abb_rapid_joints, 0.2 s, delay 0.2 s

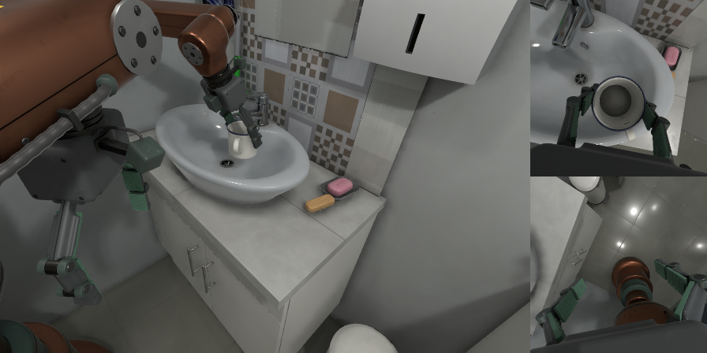R joints 101 35 -63 85 -81 103 -107, 509 31 251, 0 0 -100, 0 -100 0, 138. L joints 94 84 -80 89 -99 83 -108, 645 459 205, 30 30 -91, 71 -71 0, 84. Torso joints 337. Camera 694 -197 553, 2 80 -60, 100 2 5
T_ROB_R: MoveAbsJ [101.3,35.2,-63.1,84.8,-80.6,102.7,-107.3], vmax, fine, tool0;
T_ROB_R: g_MoveTo 138.0;
T_ROB_L: MoveAbsJ [94.0,83.9,-80.4,89.3,-98.9,82.9,-108.4], vmax, fine, tool0;
T_ROB_L: g_MoveTo 83.6;
Set_torso [337.4];

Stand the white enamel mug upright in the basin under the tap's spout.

T_ROB_L: MoveAbsJ [88.4,91.6,-81.5,94.1,-99.3,76.2,-110.5], vmax, fine, tool0;
T_ROB_L: g_MoveTo 64.9;
